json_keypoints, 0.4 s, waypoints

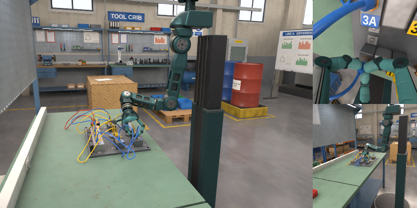R 346 93 917, -28 30 -91, -36 -91 -19, 7, tips 0 -15 135, 6 3 132, -12 7 136. Base. Camera 569 1319 1414, -25 -94 -24, -97 26 2
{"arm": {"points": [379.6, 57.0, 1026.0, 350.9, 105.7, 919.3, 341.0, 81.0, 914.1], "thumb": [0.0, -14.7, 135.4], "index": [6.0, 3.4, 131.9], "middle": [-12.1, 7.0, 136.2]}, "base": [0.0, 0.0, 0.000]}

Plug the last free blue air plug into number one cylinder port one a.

{"arm": {"points": [378.2, 54.9, 1024.1, 350.0, 101.5, 916.7, 342.8, 83.3, 912.6], "thumb": [-1.0, -3.7, 127.4], "index": [3.0, 1.4, 131.0], "middle": [1.9, -6.0, 121.3]}, "base": [0.0, 0.0, -0.001]}
